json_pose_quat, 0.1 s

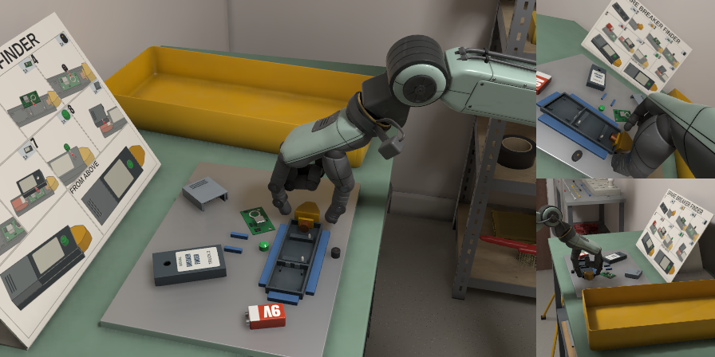R 531 -110 41, 1 -1 -100, 89 -46 1, 30, tips 19 23 148, 20 92 150, 8 52 82, -13 50 73. Camera 722 608 600, -15 -81 -56, -98 18 0
{"arm": {"position": [0.531, -0.110, 0.041], "rotation": [0.006, 0.854, 0.521, 0.000], "gripper": 0.030, "thumb": [0.019, 0.023, 0.148], "index": [0.020, 0.092, 0.150], "middle": [0.008, 0.052, 0.082], "ring": [-0.013, 0.050, 0.073]}}

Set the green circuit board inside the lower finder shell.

{"arm": {"position": [0.531, -0.110, 0.044], "rotation": [0.009, 0.854, 0.521, 0.003], "index": [0.020, 0.091, 0.150], "middle": [0.008, 0.052, 0.088], "ring": [-0.014, 0.049, 0.079]}}
